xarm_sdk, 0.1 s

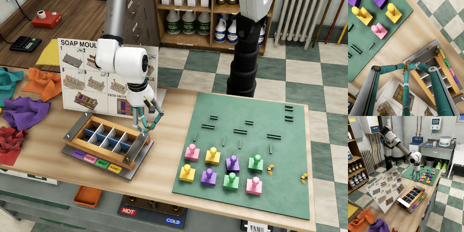R 84 -729 124, 1 0 -100, -70 -72 -1, 10, tips 0 -12 200, 9 5 201, -10 7 201. Base. Camera 622 -1063 914, -49 42 -76, 70 71 -6
arm.set_servo_cartesian([84.3, -728.8, 124.3, -179.5, -0.2, -44.2])
arm.set_gripper_position(48)
arm.move_thumb(0.0, -11.9, 200.4)
arm.move_index(9.0, 4.9, 200.9)
arm.move_middle(-10.2, 6.6, 201.5)
base.move(0.0, 0.0, 0.0)

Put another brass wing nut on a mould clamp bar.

arm.set_servo_cartesian([59.3, -738.3, 110.0, -180.1, 0.1, -42.0])
arm.set_gripper_position(0)
arm.move_thumb(0.0, -1.4, 196.9)
arm.move_index(0.2, -2.0, 197.0)
arm.move_middle(-0.2, -2.4, 197.5)
base.move(0.0, 0.1, 0.0)
